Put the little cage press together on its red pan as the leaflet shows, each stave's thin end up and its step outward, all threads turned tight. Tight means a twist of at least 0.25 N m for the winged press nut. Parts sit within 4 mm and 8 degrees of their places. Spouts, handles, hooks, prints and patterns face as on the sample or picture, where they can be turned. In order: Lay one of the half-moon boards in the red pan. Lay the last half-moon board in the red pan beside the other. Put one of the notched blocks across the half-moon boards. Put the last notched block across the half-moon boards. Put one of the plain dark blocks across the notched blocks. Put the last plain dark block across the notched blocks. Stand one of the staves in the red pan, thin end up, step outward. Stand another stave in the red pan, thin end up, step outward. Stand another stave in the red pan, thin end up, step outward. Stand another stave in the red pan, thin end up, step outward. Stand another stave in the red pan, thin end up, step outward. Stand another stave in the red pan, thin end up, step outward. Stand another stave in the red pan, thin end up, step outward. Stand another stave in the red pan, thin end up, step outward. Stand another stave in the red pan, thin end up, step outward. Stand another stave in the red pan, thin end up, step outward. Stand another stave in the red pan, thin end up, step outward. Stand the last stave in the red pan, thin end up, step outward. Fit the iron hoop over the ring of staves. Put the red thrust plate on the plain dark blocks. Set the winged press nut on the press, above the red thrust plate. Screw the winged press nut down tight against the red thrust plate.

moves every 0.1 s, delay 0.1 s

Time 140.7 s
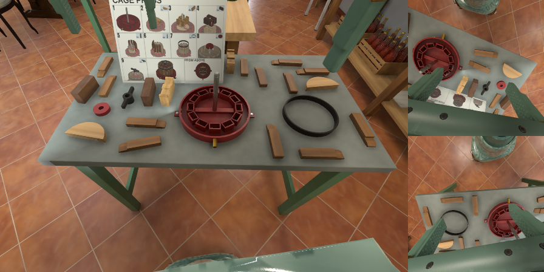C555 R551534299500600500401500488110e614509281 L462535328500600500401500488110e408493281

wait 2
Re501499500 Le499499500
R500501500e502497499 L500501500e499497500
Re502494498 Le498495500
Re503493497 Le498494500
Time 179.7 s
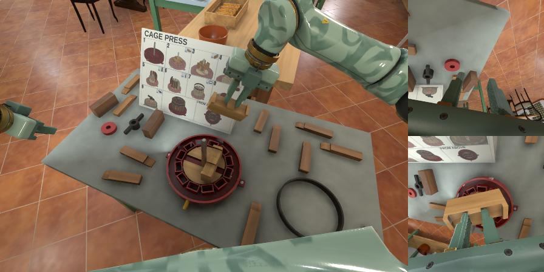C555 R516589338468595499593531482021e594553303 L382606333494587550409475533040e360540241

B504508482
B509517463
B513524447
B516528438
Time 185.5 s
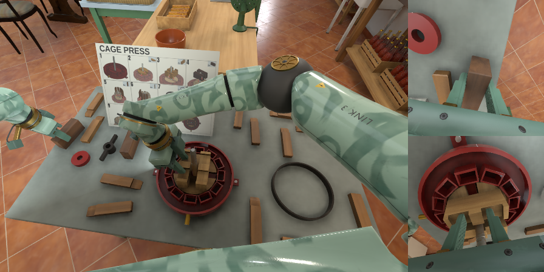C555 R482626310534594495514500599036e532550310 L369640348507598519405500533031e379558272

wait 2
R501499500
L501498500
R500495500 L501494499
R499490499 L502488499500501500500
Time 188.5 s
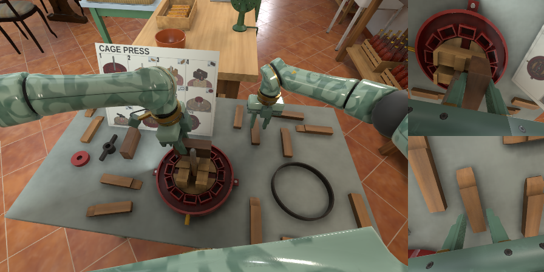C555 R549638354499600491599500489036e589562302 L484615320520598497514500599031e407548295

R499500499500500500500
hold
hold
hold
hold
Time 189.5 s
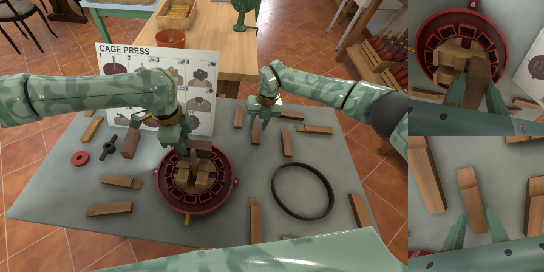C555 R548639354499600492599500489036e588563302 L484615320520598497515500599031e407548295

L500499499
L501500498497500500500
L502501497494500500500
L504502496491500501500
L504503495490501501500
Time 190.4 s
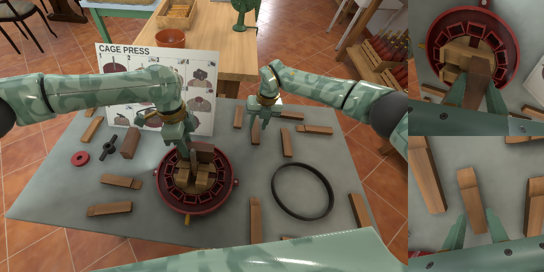C555 R548639354499600492599500489036e588563302 L486618318519597483515515598031e412550296

L500501500503500500500
L500501499505500499500
L500501499507500499500
L499501498507500499500
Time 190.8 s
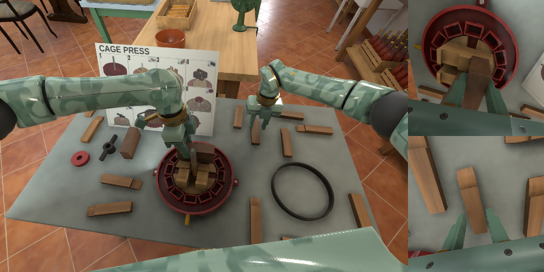C555 R548639354499600492599500489036e588563302 L486619318520597487515510598031e410550295

L500501497507500499500
L500501497505500499500
L500501499503500499500
L499501499
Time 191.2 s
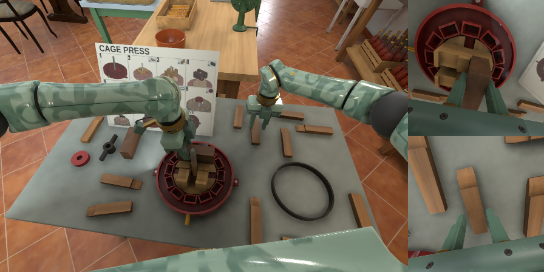C555 R548639354499600492599500489036e588563302 L486619317521598496515501599031e408551294

hold
L500500499
hold
hold
L500499500500500500510
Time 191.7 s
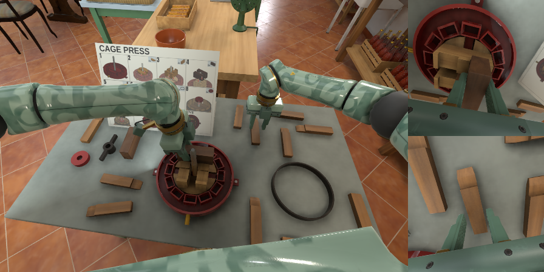C555 R548639354499600492599500489036e588563302 L486620317521598496515500599031e408551294

L500499500500500500509
hold
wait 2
L500499499
L500498499
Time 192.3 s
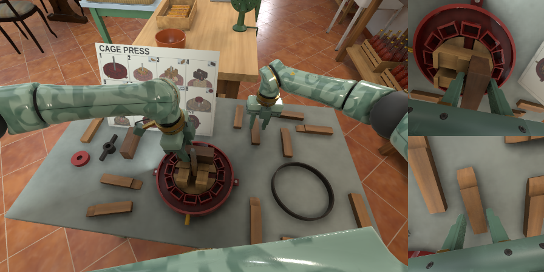C555 R548639354499600492599500489036e588563302 L486620318521598496515501599040e408551294

L499493499
L499487500
L497481501501503500500
L494479502501506501500
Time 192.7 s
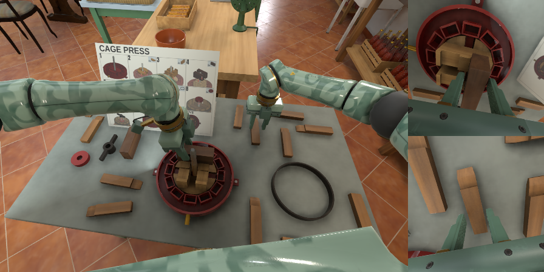C555 R548639354499600492599500489036e588563302 L485615318521598497516500599040e407548294

L486482505501514502500
L477489511501523503500
L467498517502530503500
L458505521502535503500
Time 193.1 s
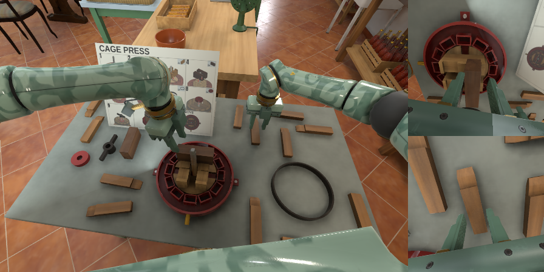C555 R548639354499600492599500489036e588563302 L479610321517598494539499592040e405545294

L452512524501537502500
L449516526500538502500
L448519527500538502500
L448520527499538501500
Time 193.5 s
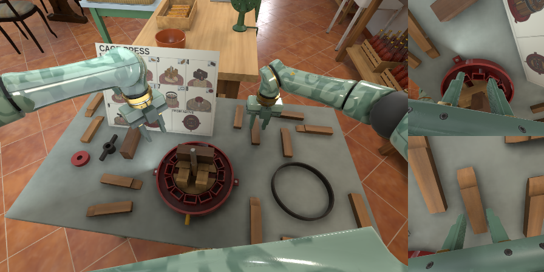C555 R548639354499600492599500489036e589563302 L459615332510599487580500560040e400549291

L450522527499538500500
L454524525498536500500
L461524521498533500500
L469522516499527500500
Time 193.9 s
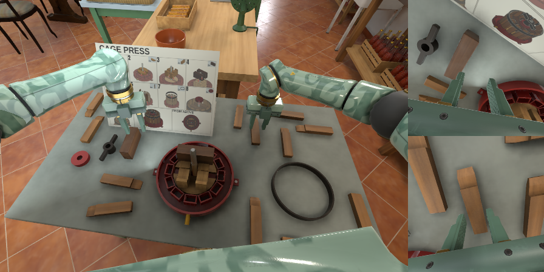C555 R548639354499600492599500489036e589563302 L438626344501598480600500507040e405557291

L480516510500518500500
L490511505500511500500
L497505502
hold
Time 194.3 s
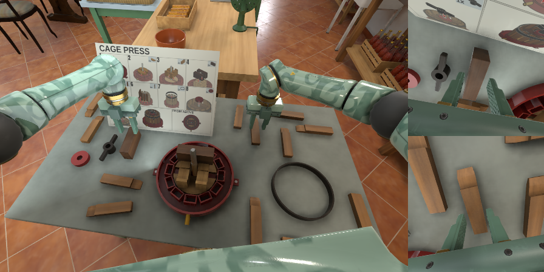C555 R548639354499600492599500489036e589563302 L432631346498598479599499488040e408560292

hold
hold
L500504500500500501516
L500509501
L501516501
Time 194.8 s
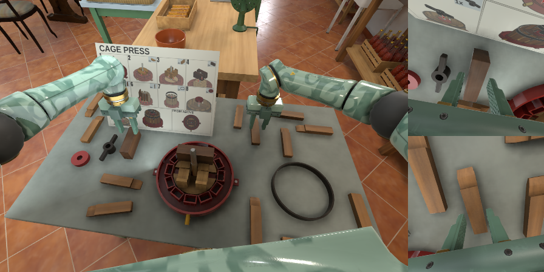C555 R548639354499600492599500489036e588563302 L432632347497598479599500488040e409561292

L501519501
L501517500
L500510500501500500500
L500504499
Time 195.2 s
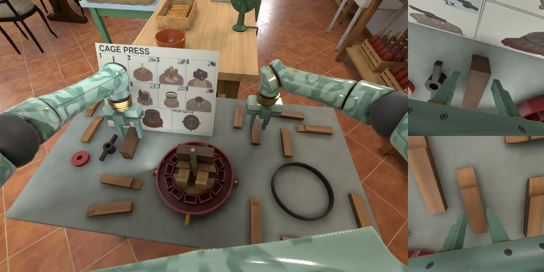C555 R548639354499600492599500489036e588563302 L432639347497598479599500488056e413564292

hold
hold
L500500500
hold
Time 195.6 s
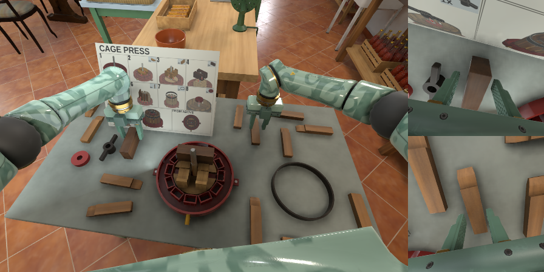C555 R548639354499600492599500489036e588563302 L432640347497598480599500488056e413564292

hold
L500499499500500500460
L500499499500500500460
L500499500500500500461
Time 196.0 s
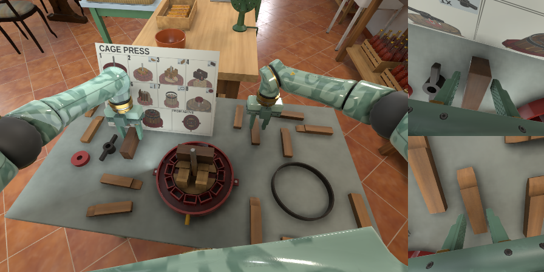C555 R548639354499600492599500489036e588563302 L432640347497598480599500488031e413565292

hold
hold
L500498499
L500496499
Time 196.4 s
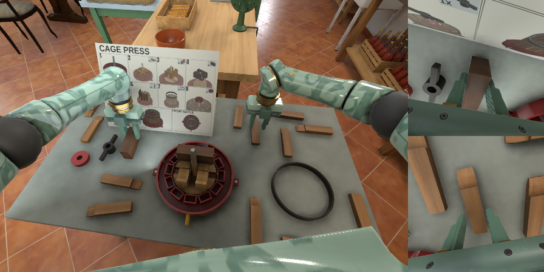C555 R548639354499600492599500489036e588563302 L432640347497598480599500488031e413564292

L500489499500499500500
L502481497500496500500e487488500
L508472491501487500500
L516466483502478501500
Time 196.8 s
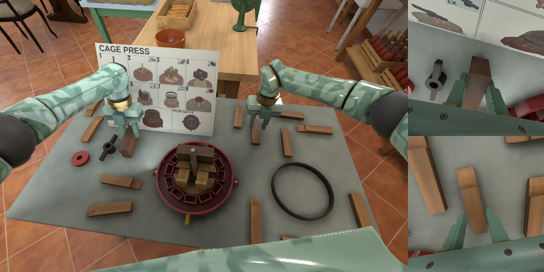C555 R548639354499600492599500489036e588562302 L433635346498598480600501493031e407560291

L526465472503470501500
L534466462503465500500
L539470455502462499500
L543474452500461499500
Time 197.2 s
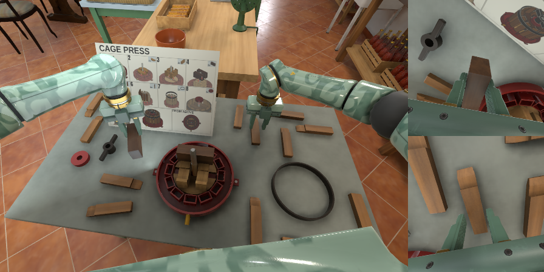C555 R548639354499600492599500489036e589562302 L442623337503599486596501529031e397555288

L547478451499460498500
L548482452499461498500
L549487454498461497500
L549493458498462496500
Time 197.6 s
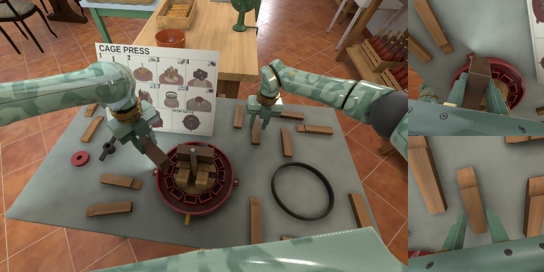C555 R548639354499600491599500489036e588562302 L460614317512599491566499575031e391549286

L545500467498466496500
L539505475498472497500
L527507486498482497500
L516506494499491498500
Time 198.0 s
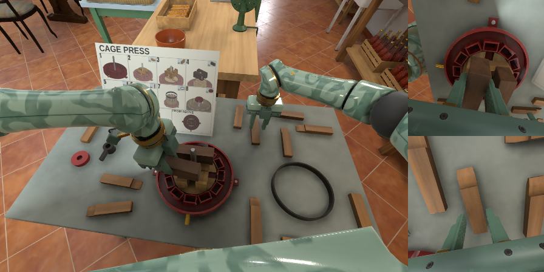C555 R548639354499600492599500489036e588562302 L477613303519598497523499597031e397548290

L507503498499497499500
hold
hold
hold
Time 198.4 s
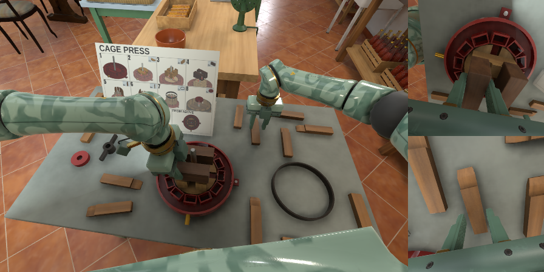C555 R548639354499600492599500489036e588562302 L482615301520598496515500599031e400550291

R500500499500500500518 L501501501504500500500
R500501498 L503502503507500500500
R499505497 L505503504509500499500
R499510495 L505503504510500499500
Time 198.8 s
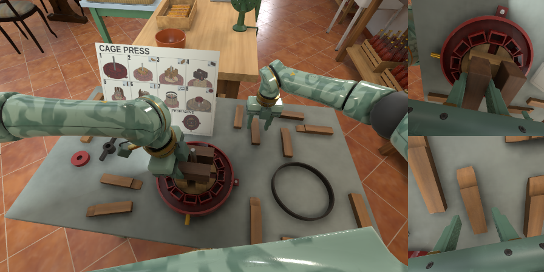C555 R548640354499600492599500489054e589563302 L483616302521598504515492599031e400551291

R499514496 L503505502507500499500
R499514498 L501505500503500500500
R499511499 L500504499
R500506499 L500502499499500500500
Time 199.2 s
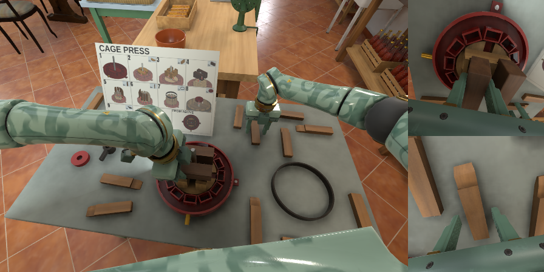C555 R548645353499600491599500489054e587566302 L484618303521597511515486598031e401553291

L500501499497500500500
L500501499496500501500
R500500500 L500501500494500501500
L500501501492500501500
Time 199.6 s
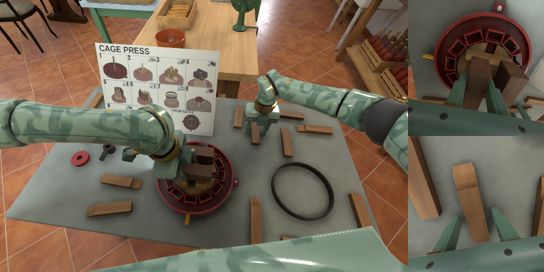C555 R548646353499600492599500489054e587566301 L484619303520598506515491598031e401553291

L500501502493500501500
L500501502495500500500
L500501501497500500500
L500501499
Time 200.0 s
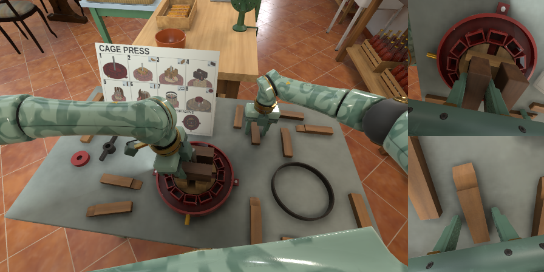C555 R548646353499600492599500489054e587566301 L484620304519598497515500599031e403552292

hold
hold
R500499499500500500460 L500501500500500501510
R500499500500500500460 L500501500500500501509
R501500500500500500460
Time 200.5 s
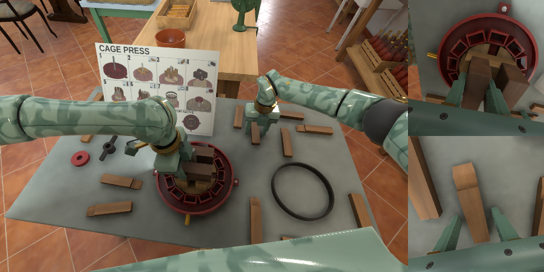C555 R548646353499600491599500489031e587566302 L484620304519598497515501599041e403553292

R500500500500500500490
R500499499500500500490 L500499499
R500498499500500500490
R500493499500499501500 L500495499
R499485499501498502500 L499490500
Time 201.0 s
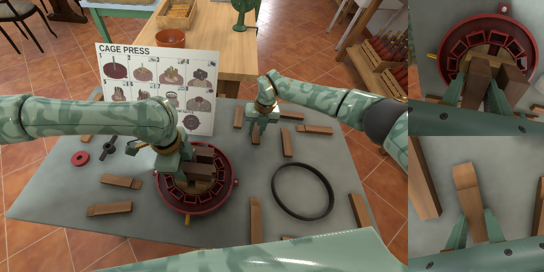C555 R548646353499600491599500489029e587566301 L484620304519598497515501599040e403553292

R497479496502494507500 L498485499
R494474491504487514500 L497481499500499499500
R491474483506481520500 L491481496500498497500
R487476477509477524500 L480487493501497495500
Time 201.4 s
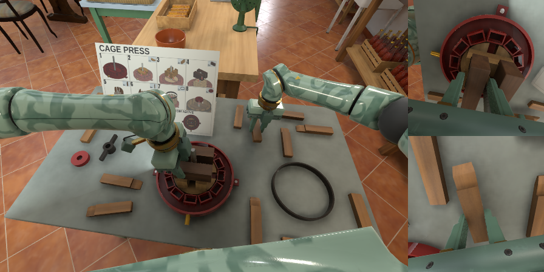C555 R547638351490599494599510499029e594563299 L483615303519598497514500599040e402549292

R484480472512476526500 L468497488501496493500
R483481469515475527500 L456508484500494491500
R483483467517476527500 L449517481500493490500
R482485466519478526500 L446522480500494490500
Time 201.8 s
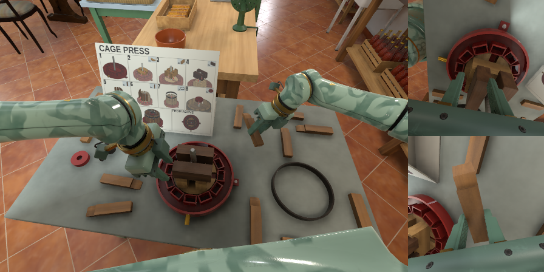C555 R540629341457590502585540535029e609564286 L471613300529596499508499600040e385550281

R481487465522479526500 L445525480500494491500
R480489464523480526500 L446526480500494491500
R479490465525482525500 L448528481500495491500
R479491466526485525500 L451529482500495491500
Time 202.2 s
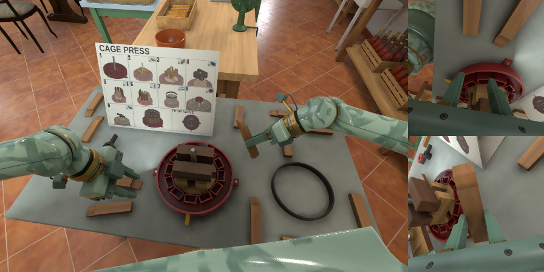C555 R531623325424564508548547574029e620567268 L445624291544590503498498600040e363553247

R478492467528487525500 L458528485499495492500
R477494468529490524500 L466525488499496494500
R476497472529493523500 L477520492500498496500
R475500477527495521500 L486514495500499497500
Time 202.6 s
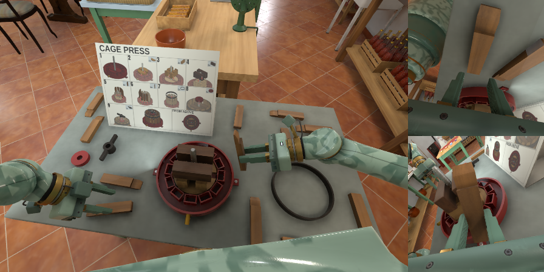C555 R522620312406532513521523595029e619579254 L429635286553585505491500600040e360551235

R477502484521497516500 L494508498
R483503491513499509500
R489503496506499504500
hold
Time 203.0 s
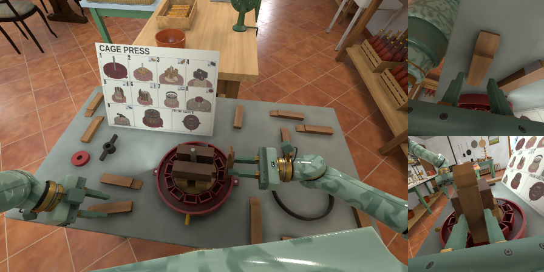C555 R514620306402510515515502599029e612589247 L427638285554584505491500600040e360551234

hold
R501500499500500500500
hold
hold
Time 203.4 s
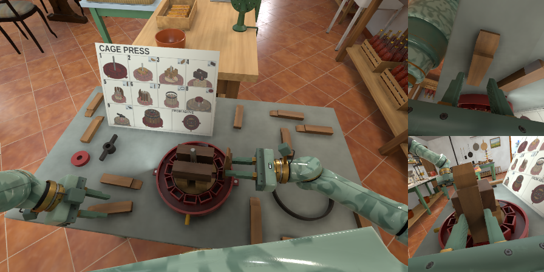C555 R513621306401509514515500599029e610590246 L427638285554584505491500600040e360551234

R496501500 L500503500500499500513
R492502500500501500500 L500507500
R492505500 L500512500500500500500
R494508499 L500514500
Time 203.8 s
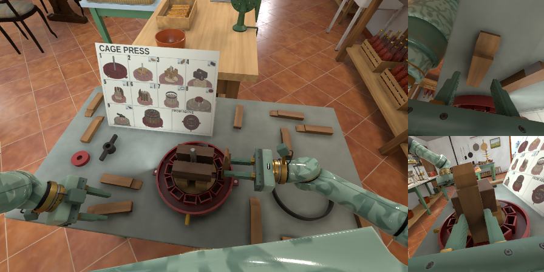C555 R511621306401509515515500599029e609591247 L427640285554584505490500599053e360552235

R497513499 L500511500
R499516499 L499507500
R500516500
R500513500 L500501499
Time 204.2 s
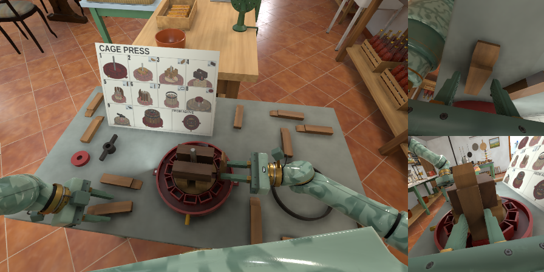C555 R510626306402509515515500599029e606594246 L427644285554584505490500600053e361554236

R500507500
hold
hold
R500501500500500500510 L500500500500500500460
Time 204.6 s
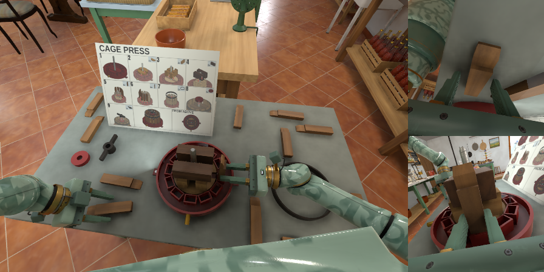C555 R510630306402509515515500599029e605596246 L427645285554584505490500600053e361555236

R500501500500500500506 L500500500500500500460
L500500500500500500460
L500499500500500500490
L500499500500500500490
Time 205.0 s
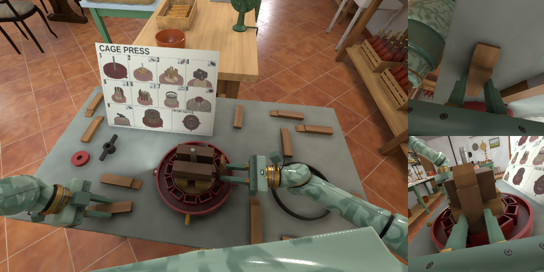C555 R510630306402508515515500599029e605596246 L427645285554584505490500600029e361555236

L500499500501500500490
L500500500
L500500500500500500500
R501499499 L500499500
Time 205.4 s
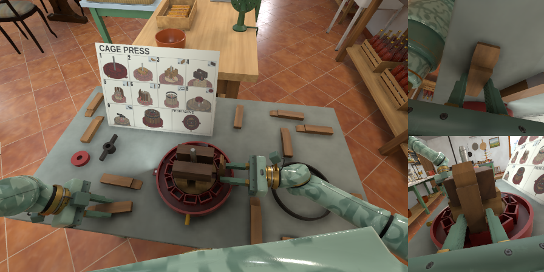C555 R510630306402509515515500599035e605596246 L426645285554584506490499600029e361555236

R504499499 L500498500
R509499499500500499500 L501494500499499500500
R515499499500500498500 L501488500498498500500
R523499501499500494500 L502481502494495499500e498490502
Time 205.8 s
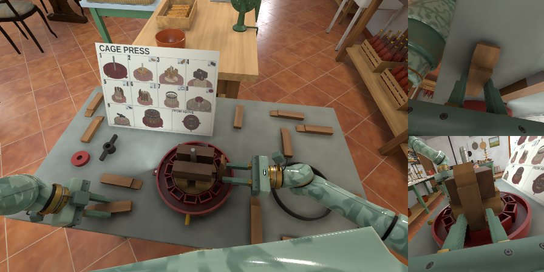C555 R512630306402510515515500599035e606595245 L427643285554584505489501599029e361554236

R531501505498500486500 L505476506488489498500
R538503513497500477500 L509475510481483497500
R545505521496499469500 L512477515476478497500
R553506529495499464500 L514479520472476498500
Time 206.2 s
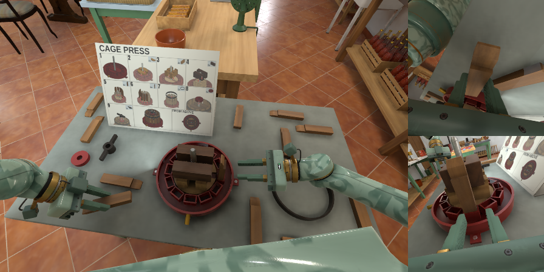C555 R526631309407533514515500599035e616584249 L429634288556583499472521594029e360551238

R558506534495500463500 L517482522471476499500
R562505537495501462500 L519483524471475500500
R564505539495501461500 L520484524471475501500
R564505539494501462500 L520486524471476502500
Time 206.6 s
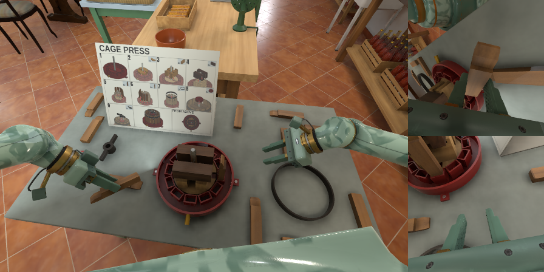C555 R553634324441580509514499599035e624562264 L437626298559579484440556557029e366552254

R565504540494501461500 L521487526471476503500
R563503539494501462500 L521489526471477504500e522495539
R562502538495500462500 L522490525470477505500e525493539
R560503537495500462500 L522490525470478506500e528496537
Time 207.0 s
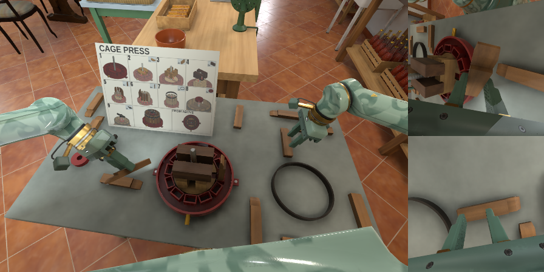C555 R577635338484599503516500599035e620560274 L445622308561574472426566514029e372551266

R557504535494500461500 L523491525470478507500e529504532
R551504532494500464500 L524492524470479508500e531512528
R541505526495500468500e460499536 L524494522470480509500e532517525
R529505518496499475500e465499529 L525495520470480510500e535517523
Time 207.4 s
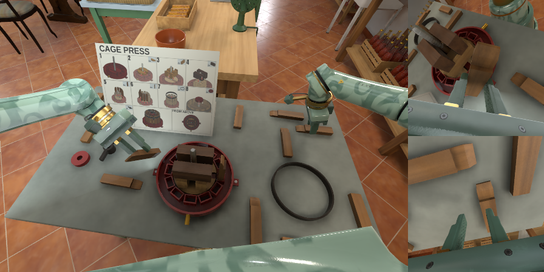C555 R601637352535594494516500599035e607559290 L455618318563567461423552463029e385552280

R517504511498499484500e474500518 L525496517470481511500e537519520
R507503505499499491500 L526498513471482511500e537523515
L525502507474484510500e534524511
L521503503480488508500e526518507
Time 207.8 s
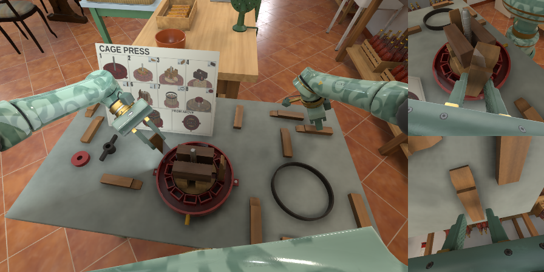C555 R608638357554584492515500599035e597559299 L466617324565558451431517429029e400560288

R499501499 L515502500488493505500e517510504
L508502499494497503500e508505502
L503501499e503502501
hold
